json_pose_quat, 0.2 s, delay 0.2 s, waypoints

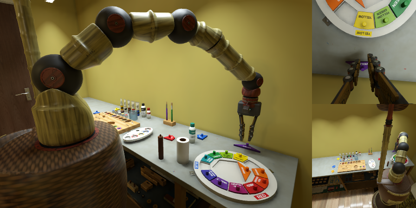R 779 -209 85, 4 1 -100, -32 95 0, 19. Base. Camera 18 -541 446, 54 80 -25, 82 -56 -3
{"arm": {"position": [0.779, -0.209, 0.085], "rotation": [0.019, -0.163, 0.986, 0.001], "gripper": 0.019}, "base": [0.000, 0.000, 0.000]}

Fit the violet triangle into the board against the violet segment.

{"arm": {"position": [0.825, -0.199, 0.060], "rotation": [0.022, -0.358, 0.934, -0.004]}}
